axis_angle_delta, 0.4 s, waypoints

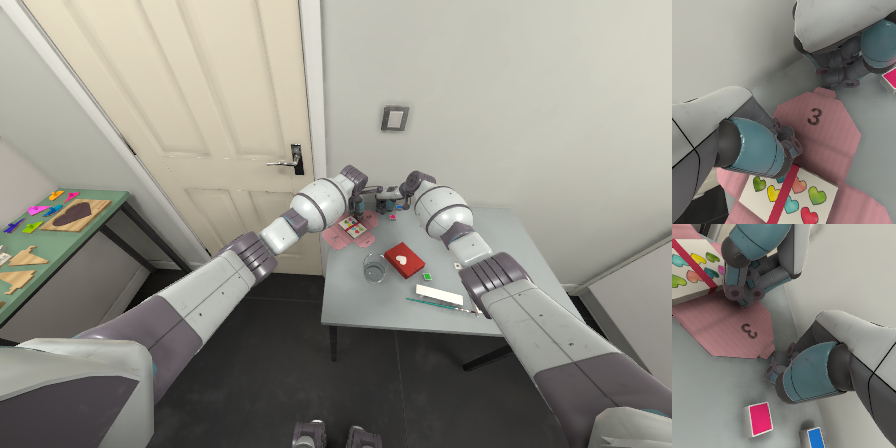R 877 -131 796, 13 -7 -99, 52 86 1, 0, tips 47 78 127, 30 53 79, 7 50 80. L 785 4 803, -36 -5 -93, -92 -12 37, 0, tips 46 -81 126, 29 -57 78, 8 -50 80. Base. Camera 114 9 1540, 66 8 -75, 12 -99 0

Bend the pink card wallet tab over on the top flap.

right position: -0.8 -0.5 1.5; rotation: -0.24 -0.02 -0.97 3.1; thumb: -0.1 0.2 -0.1; index: 0.0 0.0 0.0; middle: 0.0 0.0 0.0
left position: -0.2 0.0 -0.7; rotation: 0.34 0.94 -0.02 1.0; thumb: -0.1 0.0 0.3; index: 0.0 0.1 -0.1; middle: 0.0 0.0 0.0
